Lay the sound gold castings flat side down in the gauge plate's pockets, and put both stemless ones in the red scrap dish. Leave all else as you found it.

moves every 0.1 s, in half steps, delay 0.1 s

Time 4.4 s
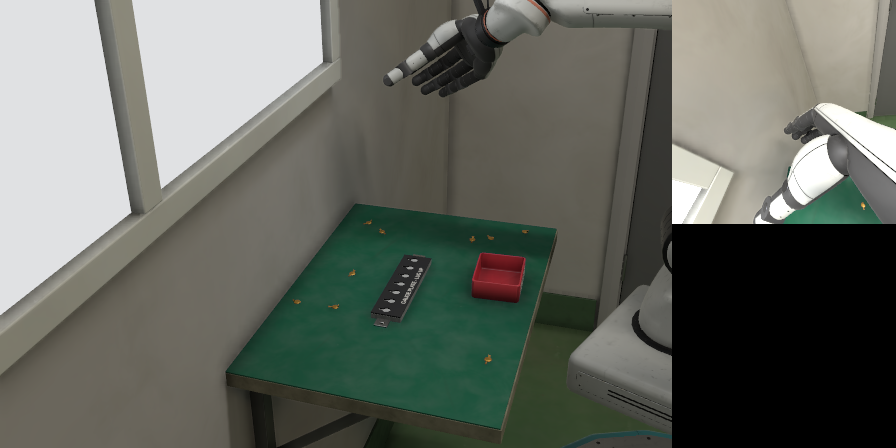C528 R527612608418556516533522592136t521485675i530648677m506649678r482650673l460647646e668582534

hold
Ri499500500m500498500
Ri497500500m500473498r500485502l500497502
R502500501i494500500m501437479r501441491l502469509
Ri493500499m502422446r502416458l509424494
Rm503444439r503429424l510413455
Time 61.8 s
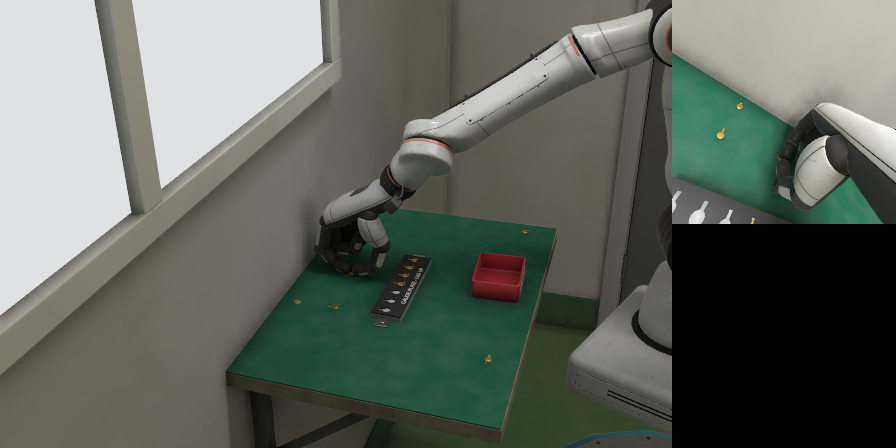C528 R500692569500600500410500544000t525554655i527579656m509561600r486557590l470556581e622580546

R502482501i500496499m500500496r500500496
R502478501t501503499i501498499m500500496r500501496l500501497
R502478501m500501497l500501497
R502478501i500498499r499502498l500501499
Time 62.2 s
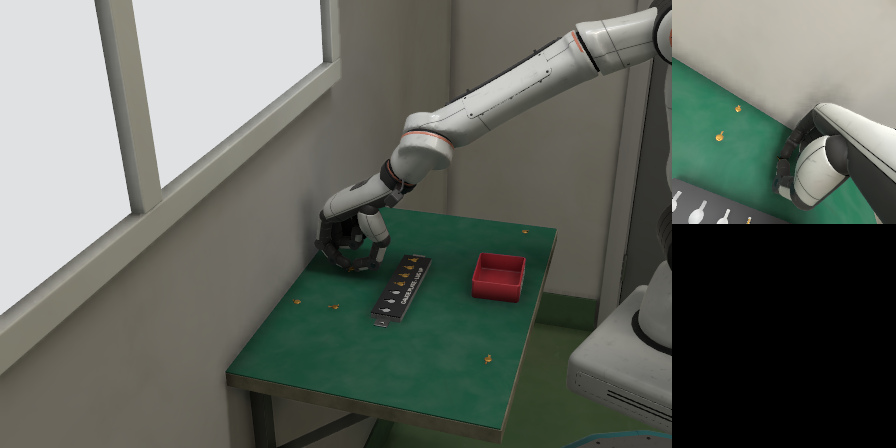C528 R500688569500600500410500544000t524554655i526579657m509562595r486558585l470557577e624579546

R502484501t500502499m500501501r499501500
Rl500499501
R502498501
hold
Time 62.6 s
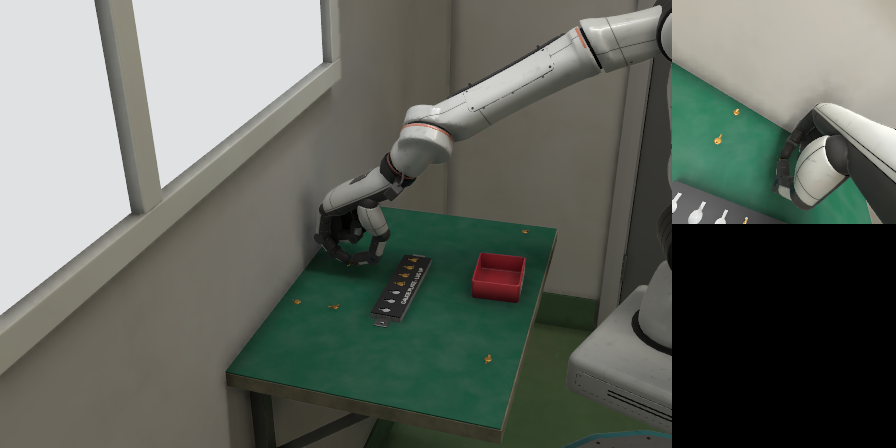C528 R500686569500600500410500544000t524554655i526579657m509563595r486558584l469558576e625579545

hold
R506490496500506500500
R510484491500514500500
R515484484500524500500m500500501r500500501l501500501
R519488480500532500500t500503498i500497498r500501500l501500500
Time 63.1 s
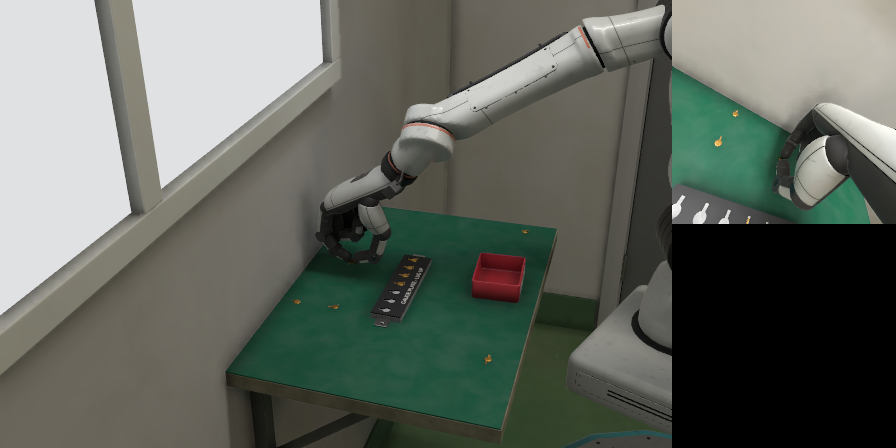C528 R501684568500600500412500548000t524554655i526579657m509563595r486558585l469557577e626579545

R522490478500536500500i501496498m500500499r500501499l501501499
R521492480501536498500t501504498m500501497r500501497l501501498
R519494480501534498500i501495497m500500496r500501497l500501497
R520494478501534498500t501505498m500501496r500501497l500501497
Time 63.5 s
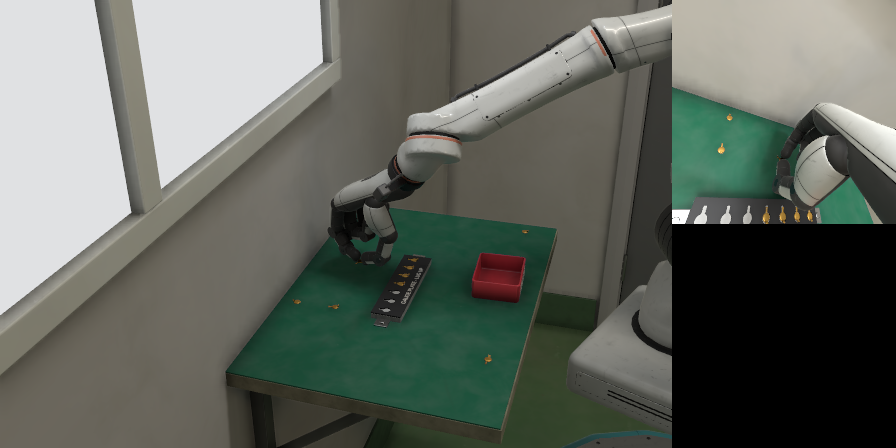C528 R505682564499600500428499569000t524554655i526579657m509563594r486559584l469558576e628579543

R522496478501534498500m500501497r500501497
R521500480501534498500m500501498r499501498
R521500480501536498500r499501498
R520500478499536497500
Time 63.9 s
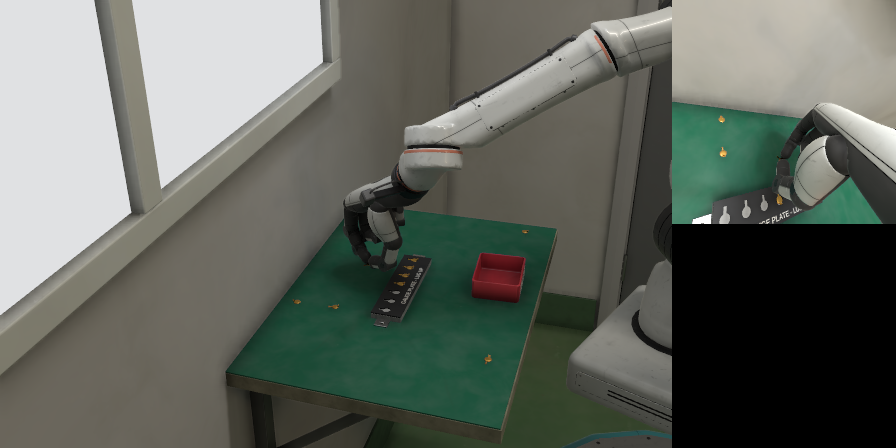C528 R509682559499600500448499585000t524554655i526579656m509564590r486560580l469559573e626579541

R520500478499534497500
R522502478499534497500
R521502480501536498500
R522506478499536497500
